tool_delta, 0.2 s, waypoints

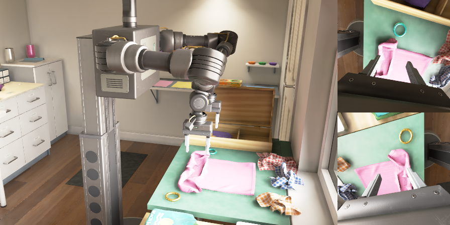R 117 559 1245, 1 100 2, -97 0 26, 70. L 195 559 1544, -1 100 -2, 97 0 -25, 70. Base. Camera 742, 0 31 95, 100 -1 0

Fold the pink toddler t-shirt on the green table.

R478515530500496499500 L478486530499496500500
